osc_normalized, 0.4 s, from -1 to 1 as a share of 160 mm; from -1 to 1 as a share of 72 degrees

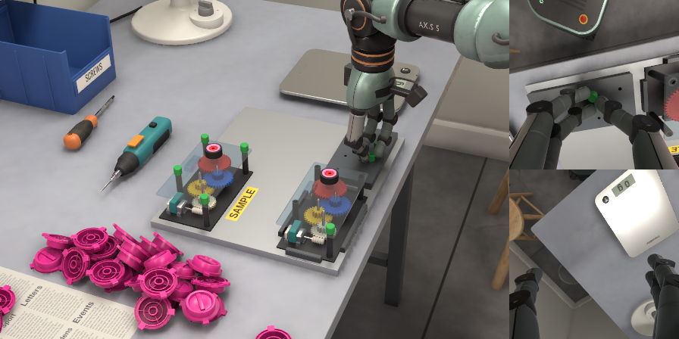R 622 -18 216, 0 0 -100, 0 100 0, 126, tips 0 -75 146, 12 74 147, -12 74 147. L 332 257 44, 1 -1 -100, -30 95 -1, 1, tips 0 9 146, 12 -13 147, -12 -4 146. Base. Camera -415 923 735, 69 -43 -59, -55 -83 -4

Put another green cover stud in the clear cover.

[0.002, -0.002, -0.001, 0.000, 0.000, 0.000, -1.00, 0.000, 0.000, 0.000, 0.000, 0.000, 0.000, 0.000, 0.000, 0.000, -0.158, 0.185, 0.245, 0.001, -0.003, 0.001, 1.00, 0.000, 0.000, 0.000, 0.000, 0.000, 0.000, 0.000, 0.000, 0.000, 0.000, 0.000, 0.000]
